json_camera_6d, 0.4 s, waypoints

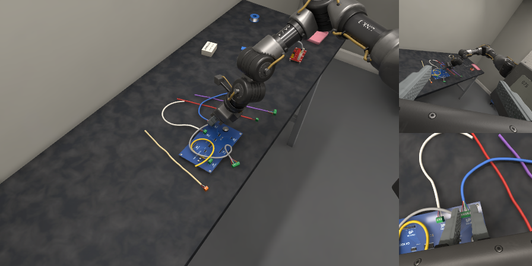R 47 -45 1116, -44 37 82, 57 -59 57, 17. L 122 226 294, -3 -69 72, 96 -21 -17, 110. Camera 832, 4 -67 -74
{"right": {"position": [0.047, -0.045, 1.116], "rotation": [-0.695, -0.717, -0.053, 0.569, -0.593, 0.570], "gripper": 0.017}, "left": {"position": [0.122, 0.226, 0.294], "rotation": [-0.271, -0.688, -0.674, 0.962, -0.212, -0.171], "gripper": 0.110}}

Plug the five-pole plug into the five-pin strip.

{"right": {"position": [0.046, -0.037, 1.125], "rotation": [-0.699, -0.713, -0.047, 0.568, -0.594, 0.570], "gripper": 0.000}, "left": {"position": [0.120, 0.226, 0.295], "rotation": [-0.272, -0.688, -0.673, 0.962, -0.213, -0.171], "gripper": 0.110}}
